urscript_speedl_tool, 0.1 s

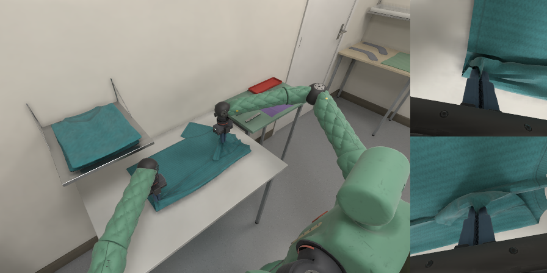R 106 904 966, 6 99 -8, 80 0 61, 3. L -229 929 589, 5 100 -5, 79 0 61, 3. Base. Camera 990, 0 67 74, 100 0 0

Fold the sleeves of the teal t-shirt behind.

speedl(in_tool([0.018, -0.002, 0.005, -0.03, -0.18, 0.00]), a=5) # right
rq_move(253) # right
speedl(in_tool([-0.013, 0.001, 0.005, -0.01, 0.05, 0.00]), a=5) # left
rq_move(255) # left
set_base([0.000, 0.000, 0.00])
